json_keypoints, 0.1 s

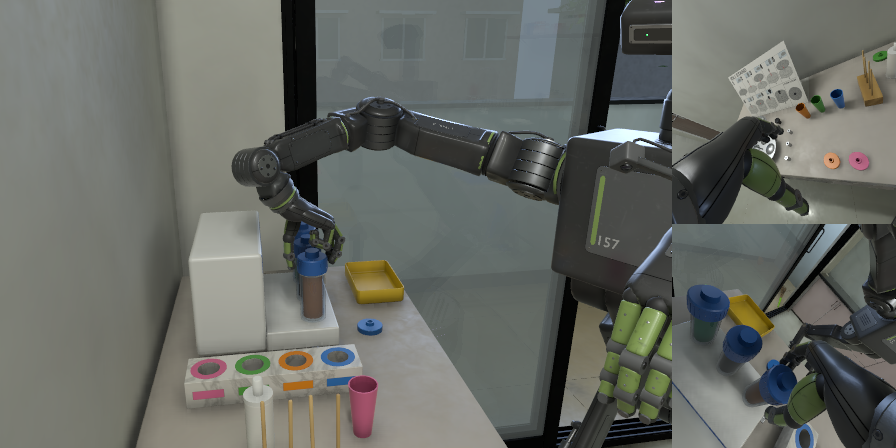R 381 -466 165, -1 0 -100, -98 19 1, 64, tips 16 7 124, 24 87 126, 6 86 126, -10 42 57, -22 41 52. L 450 158 276, 0 0 -100, -100 0 0, 96, tips 15 12 123, 21 -106 124, 4 -106 125, -13 -107 122, -28 -104 102. Base. Camera 925 314 553, -58 -75 -32, -79 61 0
{"right": {"points": [382.1, -465.8, 284.6, 422.4, -473.7, 164.2, 339.5, -457.9, 164.9], "thumb": [15.8, 7.1, 124.4], "index": [24.0, 86.6, 125.6], "middle": [6.1, 86.4, 125.6], "ring": [-9.8, 42.3, 57.3], "little": [-21.9, 41.0, 51.9]}, "left": {"points": [450.6, 157.7, 396.3, 392.2, 157.6, 276.4, 508.2, 157.8, 276.1], "thumb": [15.1, 12.0, 123.1], "index": [21.1, -105.7, 124.2], "middle": [4.0, -106.2, 125.3], "ring": [-12.5, -106.9, 121.5], "little": [-28.1, -104.4, 102.2]}, "base": [0.0, 0.0, 0.000]}

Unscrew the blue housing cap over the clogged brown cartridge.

{"right": {"points": [380.6, -466.3, 284.5, 417.0, -489.5, 164.2, 342.2, -444.2, 164.7], "thumb": [15.8, 5.1, 124.3], "index": [23.9, 88.8, 125.5], "middle": [6.5, 88.7, 125.6], "ring": [-9.8, 40.7, 62.9], "little": [-20.9, 39.1, 56.4]}, "left": {"points": [450.2, 157.2, 396.4, 392.1, 157.1, 276.5, 508.1, 157.2, 276.3]}, "base": [-0.1, 0.0, 0.000]}
